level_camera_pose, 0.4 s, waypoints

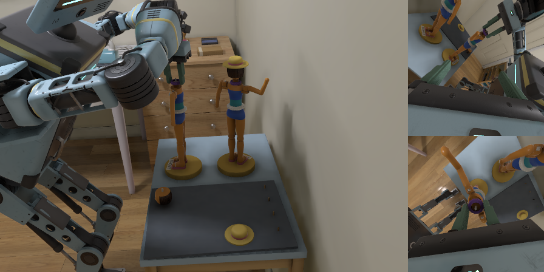R -108 401 1083, 5 99 14, 93 0 -36, 34. L -156 377 1334, 5 43 -90, -73 -60 -33, 110. Base. Camera 741, -2 49 87, 100 5 0
R473600521505599514593500464034 L461594583505543410427440467110 B500500500

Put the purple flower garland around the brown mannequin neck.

R473603521506599514593500464031
